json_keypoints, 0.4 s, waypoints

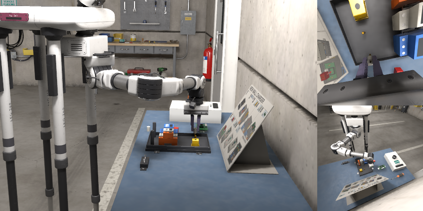R 657 135 60, 0 1 -100, -98 -21 0, 15. Base. Camera 930 -1508 584, -26 94 -24, 96 27 1
{"arm": {"points": [656.6, 133.8, 180.1, 673.8, 138.5, 60.1, 639.8, 131.0, 60.0]}, "base": [0.0, 0.0, 0.000]}

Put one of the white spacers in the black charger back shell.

{"arm": {"points": [656.6, 134.1, 151.9, 672.2, 138.3, 32.0, 641.4, 131.6, 31.9]}, "base": [0.1, 0.1, 0.000]}
